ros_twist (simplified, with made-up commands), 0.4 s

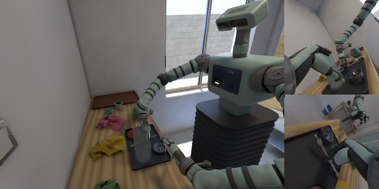R 557 -29 42, 21 3 -98, -13 99 0, 3, tips 14 33 104, 19 50 106, 3 48 105. L 491 145 118, 10 -80 -59, -37 52 -77, 81, tips 13 10 103, 18 -89 104, 3 -90 105. Base. Camera 690 563 592, -20 -90 -39, -97 24 -6

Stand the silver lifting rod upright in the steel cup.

right_twist: {linear: {x: -0.096, y: -0.050, z: 0.237}, angular: {x: 0.07, y: 0.05, z: -0.07}}
right_gripper: {position: 0.000}
right_thumb: {thumb_x: 0.000, thumb_y: 0.000, thumb_z: 0.000}
right_index: {index_x: -0.001, index_y: -0.002, index_z: -0.001}
right_middle: {middle_x: 0.000, middle_y: 0.000, middle_z: 0.000}
left_twist: {linear: {x: 0.000, y: 0.000, z: 0.000}, angular: {x: 0.00, y: 0.00, z: 0.00}}
left_gripper: {position: 0.081}
left_thumb: {thumb_x: 0.000, thumb_y: 0.000, thumb_z: 0.000}
left_index: {index_x: 0.000, index_y: 0.000, index_z: 0.000}
left_middle: {middle_x: 0.000, middle_y: 0.000, middle_z: 0.000}
cmd_vel: {linear: {x: 0.000, y: 0.000}, angular: {z: 0.000}}
